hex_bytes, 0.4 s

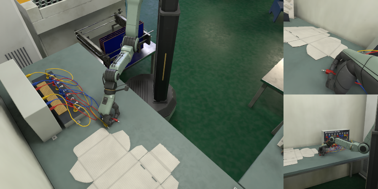R -157 1001 620, 27 95 -18, -56 0 -83, 0, tips 22 42 128, 25 69 131, 8 52 80, -13 49 72. Base. Camera 1761, 0 78 63, 100 0 0

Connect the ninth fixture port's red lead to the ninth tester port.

7F27FD7677F880081BFF38008008008037FC7EE80080D7E380080C7E1800800800
